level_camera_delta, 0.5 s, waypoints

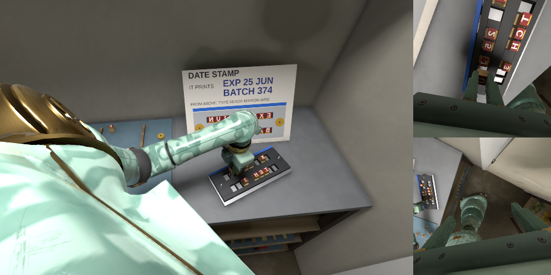R 453 136 25, 1 100 1, 69 0 -72, 110. L 90 595 356, 0 100 0, 46 0 -89, 15. Base. Head 46 51. Camera 669, 0 77 63, 100 0 0

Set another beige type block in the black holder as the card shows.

R499500500 L500516501500500500485 B500500500
